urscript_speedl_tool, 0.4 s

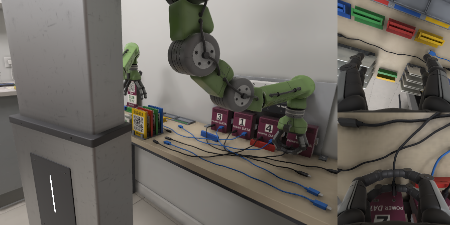R 470 346 729, 2 100 3, -74 0 67, 0, tips 18 -5 129, 18 4 129, -18 11 129, -18 -11 129. L -206 224 1204, 0 100 2, 89 1 -46, 126, tips 18 74 147, 18 -74 147, -18 -74 147, -18 74 147. Base. Camera 367, 1 26 97, 100 -2 0

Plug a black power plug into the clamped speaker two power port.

speedl(in_tool([-0.004, 0.000, 0.002, 0.00, 0.00, 0.00]), a=5) # right
rq_move(254) # right
set_thumb([0.000, 0.000, 0.000]) # right
set_index([0.000, 0.000, 0.000]) # right
set_middle([0.000, 0.000, 0.000]) # right
set_ring([0.000, 0.000, 0.000]) # right
speedl(in_tool([0.000, 0.000, 0.000, 0.00, 0.00, 0.00]), a=5) # left
rq_move(0) # left
set_thumb([0.000, 0.000, 0.000]) # left
set_index([0.000, 0.000, 0.000]) # left
set_middle([0.000, 0.000, 0.000]) # left
set_ring([0.000, 0.000, 0.000]) # left
set_base([0.000, 0.000, 0.000])
